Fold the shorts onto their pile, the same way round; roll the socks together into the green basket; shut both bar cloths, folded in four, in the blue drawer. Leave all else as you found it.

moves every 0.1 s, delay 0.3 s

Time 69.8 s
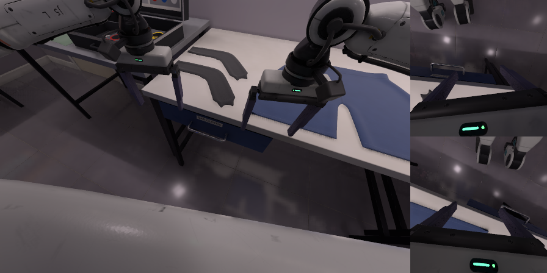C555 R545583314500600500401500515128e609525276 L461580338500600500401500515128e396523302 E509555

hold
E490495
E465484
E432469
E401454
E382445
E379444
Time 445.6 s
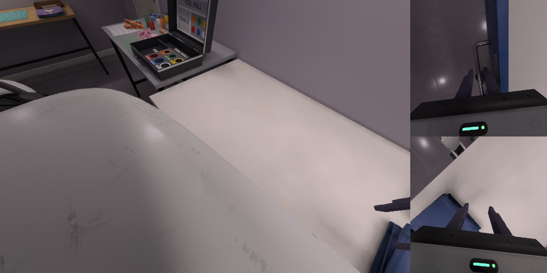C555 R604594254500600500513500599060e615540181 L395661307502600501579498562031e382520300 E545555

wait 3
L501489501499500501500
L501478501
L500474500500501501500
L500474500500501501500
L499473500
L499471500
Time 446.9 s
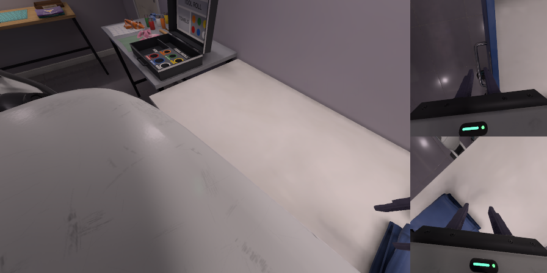C555 R604594254500600500513500599060e615540181 L395644307500600500579500561031e388502302 E545555

L507467507
L511467511
L515469515e552475523
L517472516e554480521
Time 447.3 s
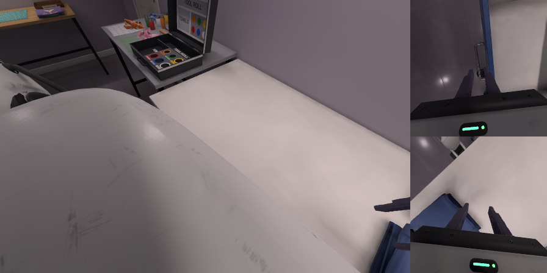C555 R604594254500600500513500599060e615540181 L396630308499600500579501561031e400487305 E545555

L513480512e540487513
L508488507
L507493503499500499500e505493494
L506495503e490492481
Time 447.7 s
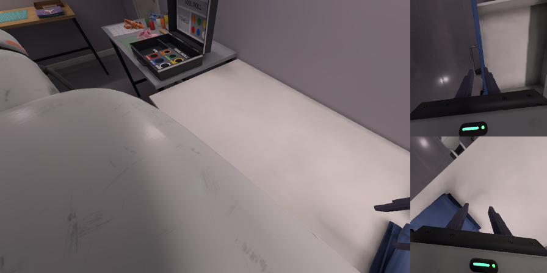C555 R604594254500600500513500599060e615540181 L403615314499600500579501561031e425475315 E545555

L502496505501500500500e486493480
L499498504e492497490
hold
hold
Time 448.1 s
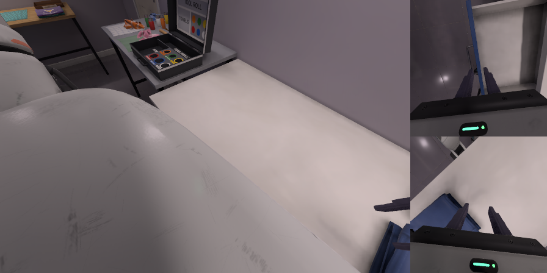C555 R604594254500600500513500599060e615540181 L406612316500600498579501561031e426472311 E545555

hold
hold
L500500500
L501500501 B500500501
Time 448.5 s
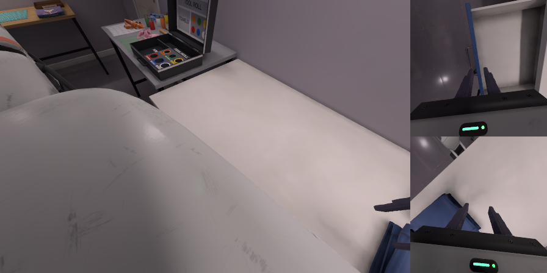C555 R604594254500600500513500599060e615540181 L406611317500600500579500561031e424471309 E545555

R500500501
L500500500e497500497
R500500500
hold
L500500500
hold
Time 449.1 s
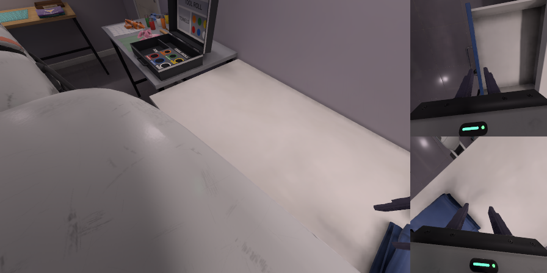C555 R604594254500600500513500599060e615540181 L406611317500600499579500561031e423471309 E545555

hold
E505494
E526474
E558442
E588412
E606394
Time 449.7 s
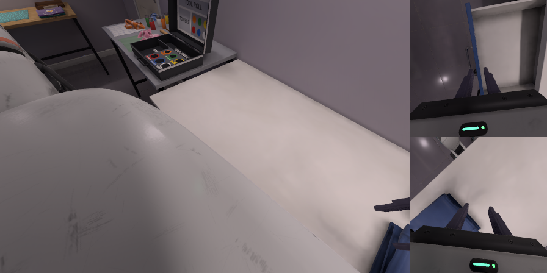C554 R605594253500600500514500599060e615540179 L407612318500600500580500560031e424472309 E546554

E604396
E582418
E549451
hold
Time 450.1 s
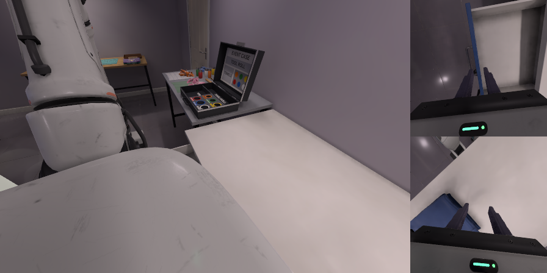C537 R606600216500600500544500590060e593546143 L437618338500600500594500533031e451478325 E563537

hold
hold
hold
hold
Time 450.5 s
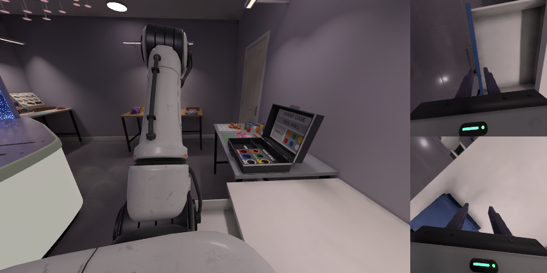C520 R598606185500600500567500574060e565552118 L470624350500600500600500505031e480484333 E580520

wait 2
L502501498499501499500
L506503495498503498500
L511505490496506496500
L516508484494509493500
L521509480492512490500
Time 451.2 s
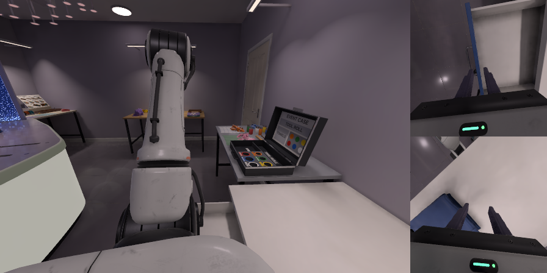C520 R597606184500600500568500574060e564553118 L471624349500600499600500504031e480484333 E580520

L526509475491515488500
L531508470490519486500
L535506465489522483500
L537504461489525481500e471523514
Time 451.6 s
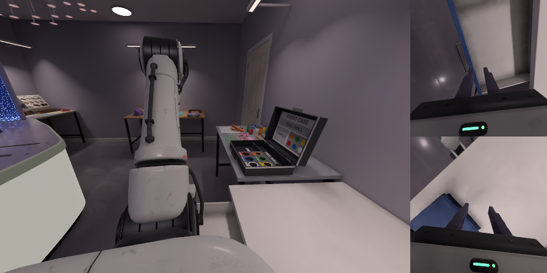C520 R597606184500600500568500574060e564553118 L480628342511599488598487488031e473488337 E580520

L538500456489528478500
L538495453489530476500
L537491451490533474500e479535517
L535488450491535471500e480539517
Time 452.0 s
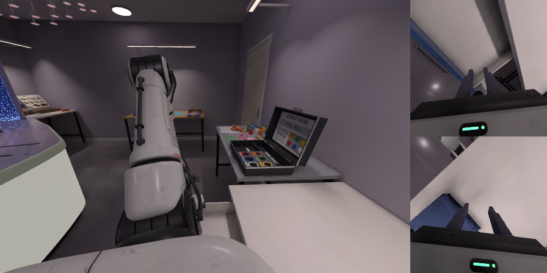C520 R597606184500600500568500574060e564553118 L495630325528589465582459460031e462498343 E580520

L529484451493537469500e486542516
L523482453494539467500e493542517
L518482456496541466500e499544517
L512484461498542465500e505543516
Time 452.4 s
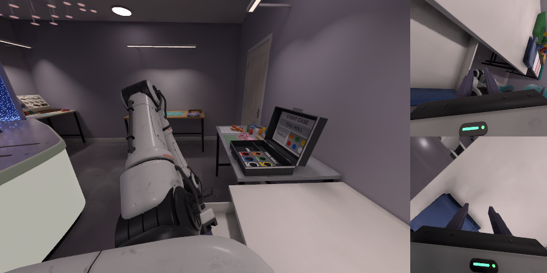C520 R597606184500600500568500574060e564553118 L511626304535568436529427438031e454514350 E580520

L508486467500542464500e512542514
L505490475502543464500e519539513
L504495483504543465500e525532513
L505499491506542466500e530528512
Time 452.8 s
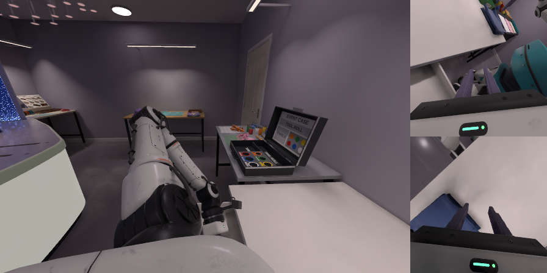C520 R597606184500600500568500574060e564553118 L518619287521552417460427445031e455528356 E580520

L508503500508541467500e533522508
L512505508510540469500
L517505514511539470500
Re501500500 L523504518513537472500e537506503
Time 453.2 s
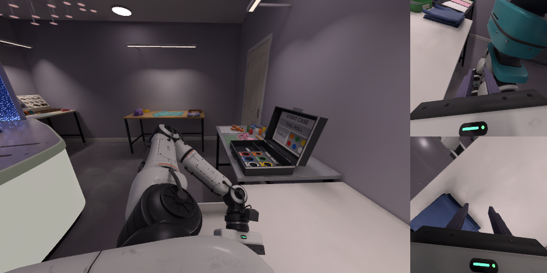C520 R597606184500600500568500574060e564553118 L520617279492553416406468489031e465543361 E580520

L528502522515534475500e538499502
L533499526516532477500e537496499
L535495526516529479500e532493499
L535491525516526481500e528490497
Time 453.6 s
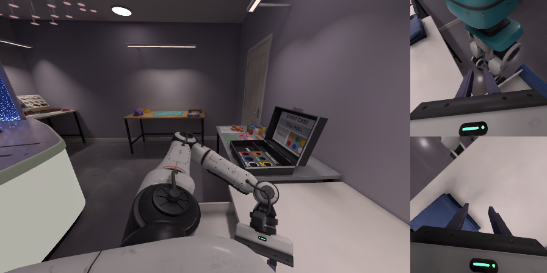C520 R597606184500600500568500574060e564553118 L527619285475574437411509545031e481549363 E580520

L535487524516522483500e525488495
L533485521515519486500e522488496
L529484518514516488500e518488496
L525485515512513490500e516488495
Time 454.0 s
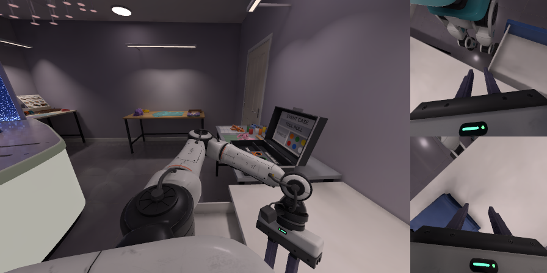C520 R597606184500600500568500574060e564553118 L544616297483594472450516585031e498545362 E580520

L520487512510510492500e512491496
L515489509507507495500e507493498
L509493506504504497500
L504497503502502498500
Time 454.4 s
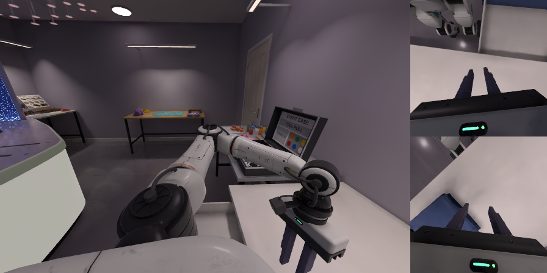C520 R597606184500600500568500574060e564553118 L556609305496600494473505596031e505540360 E580520

hold
hold
hold
hold
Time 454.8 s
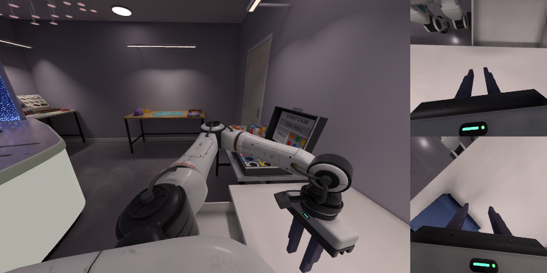C520 R597606184500600500568500574060e564553118 L560606307500600500479500598031e506538360 E580520

hold
L499500499
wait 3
B500500502
B500500507
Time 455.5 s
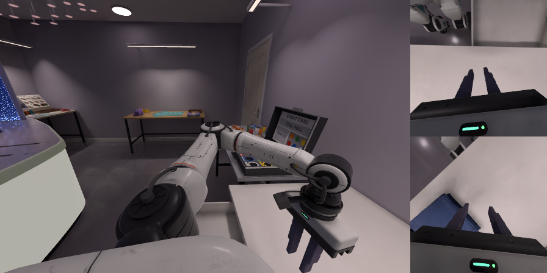C520 R597606184500600500568500574060e564553118 L559606307500600500479500598031e506538360 E580520

B500500515
B500500524
R500500501 L500500501 B500500532
B500500540
L499500501500499500500 B500500547
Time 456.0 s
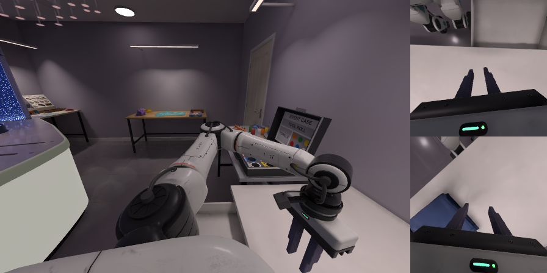C520 R597606184500600500568500574060e564553118 L559606307500600500479500598031e506538360 E580520

B500500553
R500500501 B500500559
B500500564
B500500569
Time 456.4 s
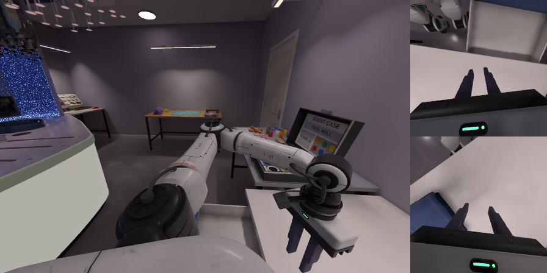C520 R597606184500600500568500574060e567553120 L559606307500600500478500598031e502538360 E580520

B500500573
B500500577
B500500579
B500500581
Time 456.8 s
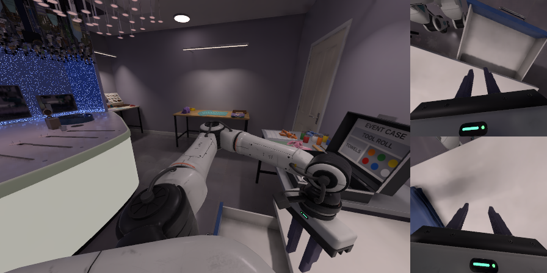C520 R597606184500600500568500574060e565553118 L559606307500600500478500598031e505538360 E580520

B500500581
B500500581
B500500580
B500500578
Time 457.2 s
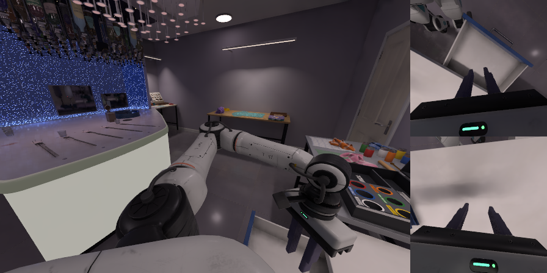C520 R597606184500600500568500574060e568553121 L559606307500600500478500598031e501538361 E580520

B500500576
B500500573
B500500568
B500500563
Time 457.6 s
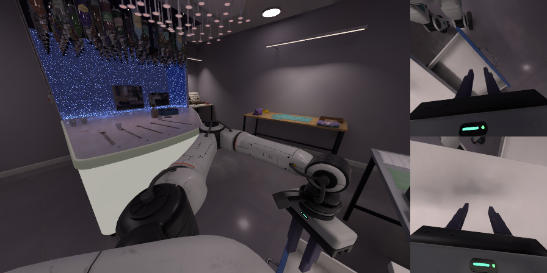C520 R597606184500600500568500574060e568553121 L559606307500600500478500598031e501538361 E580520

B500500558
B500500551
B500500544
B500500538
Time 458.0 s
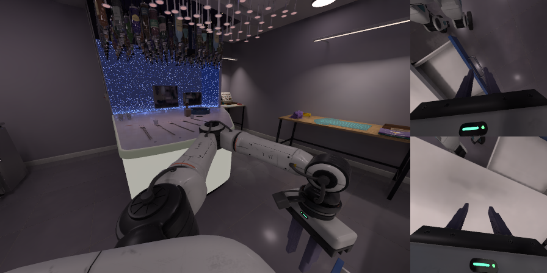C520 R597606184500600500568500574060e565553118 L559606307500600500478500598031e505538360 E580520

R500500499 B500500531
B500500522
L501500499 B500500513
R500500499 B500500506
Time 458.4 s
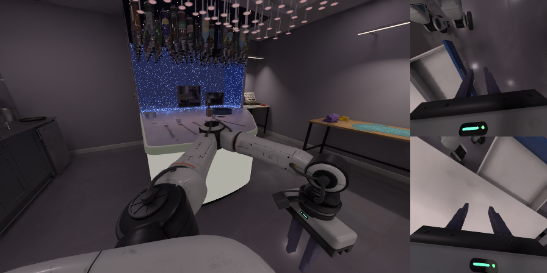C520 R597606184500600500568500574060e565553118 L559606307500600500478500598031e505538360 E580520

hold
hold
E499500
E487503
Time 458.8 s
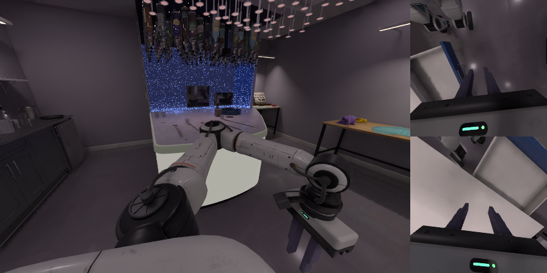C520 R597606184500600500568500574060e564553118 L559606307500600500478500598031e505538360 E580520

E464510
E433519
E402527
E375534
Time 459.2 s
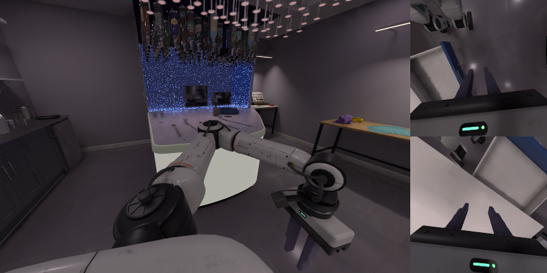C521 R600606189500600500564500577060e570552122 L555606310500600500473500596031e498538360 E577521

E356540
E347542
E347542
E358539
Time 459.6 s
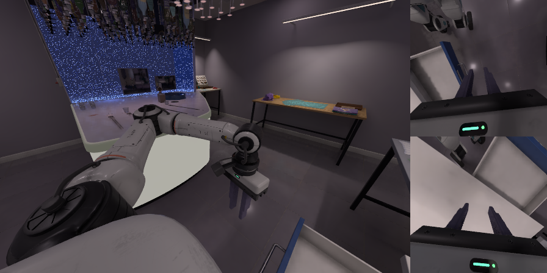C527 R606603233500600500528500596060e606550159 L517603326500600500437500577031e446535349 E554527

E377534
E405526
E438517
hold
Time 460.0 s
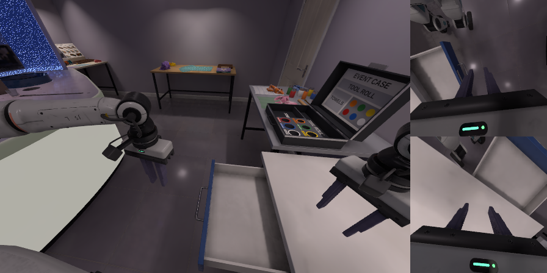C537 R581599299500600500463500593060e626546240 L454599318500600500403500523031e383531293 E516538

hold
hold
hold
hold
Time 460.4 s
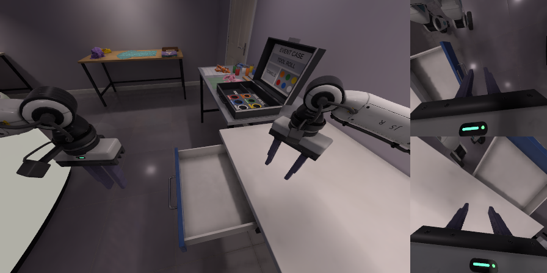C542 R559598319500600500439500579060e618544275 L431598303500600500400500495031e370530259 E500542

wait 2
B497500500
B489500500
B478500500
B467500501
B457500501
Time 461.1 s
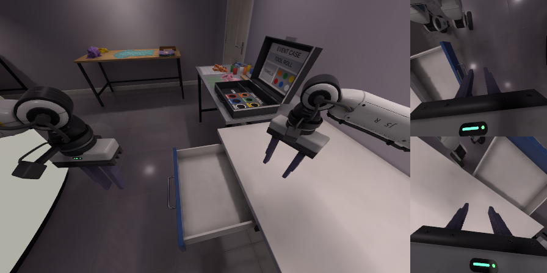C542 R559598319500600500439500579060e618544274 L431598303500600500400500495031e369530258 E500542

B449500500
B443500500
B439500501
B436500501
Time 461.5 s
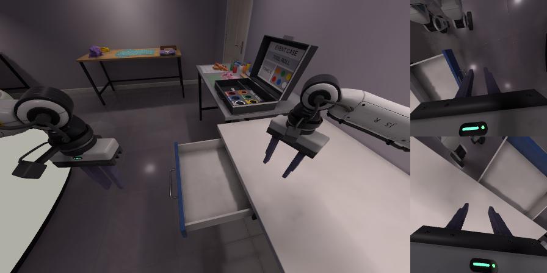C542 R559598319500600500439500579060e618544272 L431598303500600500400500495031e370530256 E500542

B434500500
B435500500
B438500500
B443500501
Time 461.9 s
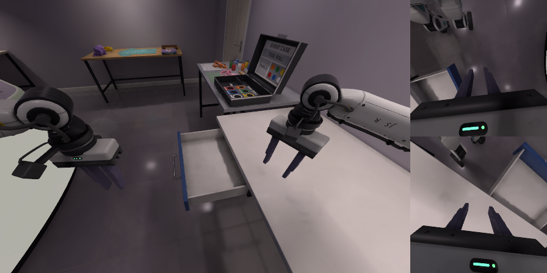C542 R558598319500600500439500579060e618544272 L431598303500600500400500495031e370530255 E500542

B449500501
B457500500
B466500500
B476500500
